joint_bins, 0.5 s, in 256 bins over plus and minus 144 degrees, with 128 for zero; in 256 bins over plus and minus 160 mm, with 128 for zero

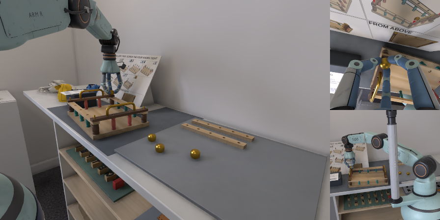R joints -42 62 37 -5 75 151, 505 468 90, 0 1 -100, -31 -95 -1, 20, tips 0 -17 146, 17 6 146, -13 13 146. Torso joints 280. Base. Camera 33 -362 284, 69 66 -30, 70 -71 3

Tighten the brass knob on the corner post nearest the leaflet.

128 128 128 128 128 128 47 127 107 138 158 130 143 111 154 144 128 128 128 128
